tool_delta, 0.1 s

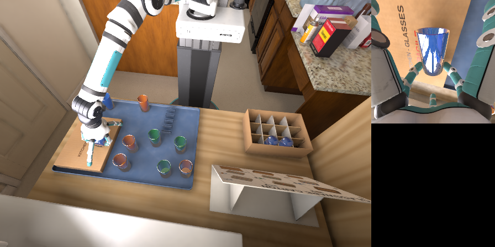R -378 685 367, -23 97 1, 53 14 -84, 158, tips 0 -118 127, 111 -36 129, 18 25 151, -69 95 129, -30 -10 152. Base. Camera 1552, 1 83 56, 100 -2 0

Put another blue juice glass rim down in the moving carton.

R500500500500500500500t500500500i500500500m497497500r500501499l504503500 B500500500
